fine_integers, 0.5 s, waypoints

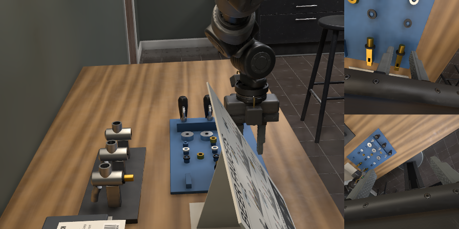R 456 20 511, 0 0 -100, 0 -100 0, 110. L 259 388 64, 1 0 -100, -93 -37 -1, 33. Camera 67 1291 552, 35 -85 -40, -93 -36 -5
45611,2011,51089,31414,4,-1,11000,25866,38799,6395,-25995,17579,-67,3301

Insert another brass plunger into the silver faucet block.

45625,2012,51083,31416,7,1,11000,25921,38729,3476,-25989,17584,-77,3301
